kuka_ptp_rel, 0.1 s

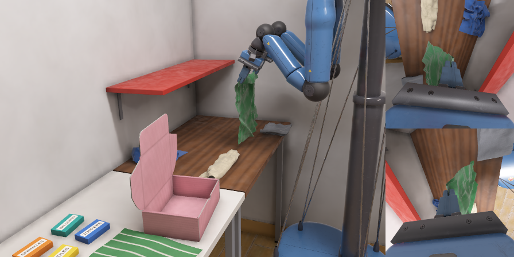R joints -23 -9 145 -11 -109 -73, 395 -129 344, 47 0 -88, -88 0 -47, 2. L joints -26 -8 144 -12 -109 -71, 395 114 344, 47 0 -88, 88 0 47, 2. Torso joints 841. Base. Camera -96 1639 642, 42 -86 -31, -91 -42 -5

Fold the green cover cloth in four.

R: PTP_REL {A1 -0.05, A2 -0.03, A3 0.05, A4 -0.03, A5 -0.01, A6 0.03}
L: PTP_REL {A1 -0.01, A2 -0.04, A3 0.05, A4 -0.01, A5 0.00, A6 0.01}
L: GRIP(0.0)
SET_base({forward -0.7, left 0.1, turn_left 0.00})
